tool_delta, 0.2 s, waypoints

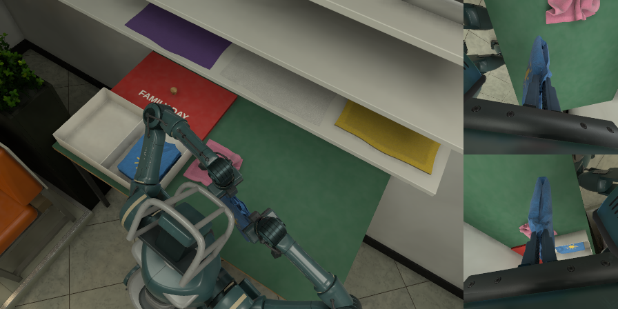R 132 1108 370, -14 90 42, -76 17 -62, 7. L 49 1111 473, 16 98 8, 76 -18 62, 7. Base. Camera 1420, 5 87 49, 100 -5 0

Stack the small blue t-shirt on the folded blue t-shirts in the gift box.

R494506491497499493498 L500486488501501492498 B500501500
